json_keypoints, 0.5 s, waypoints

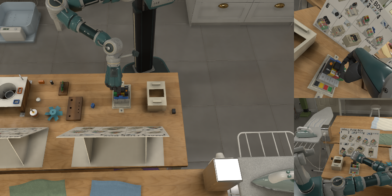R 443 -364 85, 1 0 -100, 93 -38 1, 8, tips 15 31 124, 16 63 125, 6 45 63, -10 43 56, -22 41 51. Base. Camera 1096 -512 1172, -44 21 -87, 38 92 2
{"arm": {"points": [441.7, -364.2, 204.9, 430.3, -358.8, 84.7, 455.9, -369.2, 85.0], "thumb": [14.9, 31.2, 124.0], "index": [15.5, 62.7, 124.9], "middle": [6.2, 45.1, 62.9], "ring": [-10.0, 42.6, 55.9], "little": [-21.8, 41.4, 50.5]}, "base": [0.0, 0.0, 0.000]}

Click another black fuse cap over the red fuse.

{"arm": {"points": [442.6, -364.5, 203.8, 428.5, -358.2, 83.7, 458.3, -370.3, 83.9], "thumb": [14.6, 27.7, 124.2], "index": [15.5, 65.9, 125.0], "middle": [6.1, 45.2, 62.9], "ring": [-10.5, 42.1, 56.6], "little": [-21.4, 41.5, 50.4]}, "base": [-0.1, -0.1, 0.000]}
